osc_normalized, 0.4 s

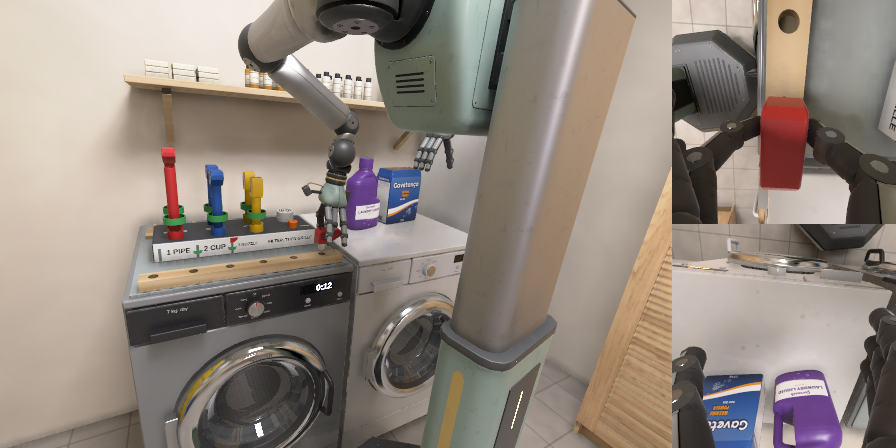R 325 -352 302, 0 0 -100, 0 100 0, 126, tips 0 -75 145, 23 74 147, 0 74 147, -23 74 147. L 397 35 103, 4 17 -98, 98 -19 0, 27, tips 0 23 144, 23 -88 140, 0 -22 146, -23 -89 140. Base. Camera -321 548 409, 75 -58 -30, -59 -80 6

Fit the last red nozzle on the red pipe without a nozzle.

[0.001, 0.002, 0.000, 0.000, 0.000, 0.000, -1.00, 0.000, 0.000, 0.000, 0.000, 0.000, 0.000, 0.000, 0.000, 0.000, 0.000, 0.000, 0.000, 0.158, 0.301, 0.395, -0.026, -0.006, -0.265, 0.80, 0.000, 0.000, 0.000, 0.000, 0.027, 0.010, 0.000, 0.000, 0.000, 0.000, 0.013, 0.004, 0.000, 0.000, 0.000]
